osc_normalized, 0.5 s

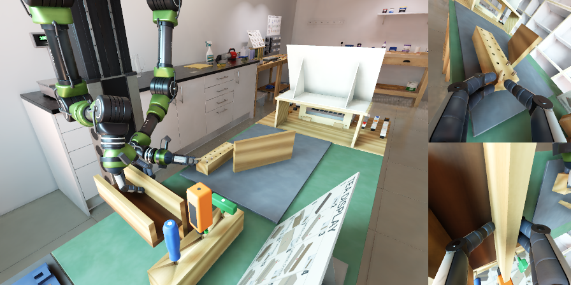R 434 -245 115, 28 34 -90, 0 93 36, 12, tips 0 -15 145, 12 14 147, -12 14 147. L 395 9 54, 59 75 -31, 78 -42 47, 14, tips 0 16 146, 12 -14 146, -12 -15 147. Base. Camera 932 -538 534, -55 70 -46, 79 61 -1

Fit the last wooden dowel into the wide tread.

[0.000, 0.000, 0.000, 0.000, 0.000, 0.000, 1.00, 0.000, 0.000, 0.000, 0.000, 0.000, 0.000, 0.000, 0.000, 0.000, 0.005, 0.004, -0.003, 0.000, 0.000, 0.000, 0.97, 0.000, -0.038, 0.000, 0.000, 0.030, -0.003, 0.000, 0.036, 0.000, 0.000, 0.000, 0.000]
